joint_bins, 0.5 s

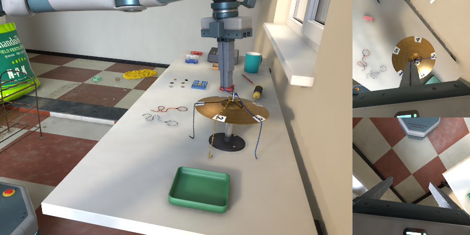R joints 95 8 -76 68 -91 106 -120, 691 -4 958, 0 0 -100, 0 100 0, 128. L joints 98 64 -86 55 82 -94 -91, 638 723 915, 11 9 -99, 98 14 12, 1. Torso joints 564. Camera 1219 159 1153, -75 53 -40, 55 83 6

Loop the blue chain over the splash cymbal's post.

128 128 128 128 128 128 128 255 128 128 128 129 128 128 129 27 128
